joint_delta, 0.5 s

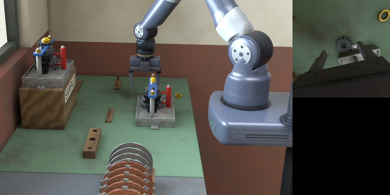R joints 38 45 96 0 39 53, 394 -264 53, 0 0 -100, -100 1 0, 88. Torso joints 575. Camera 368 1437 669, 1 -93 -36, -100 -2 2

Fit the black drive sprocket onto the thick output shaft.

R499521498501481499500
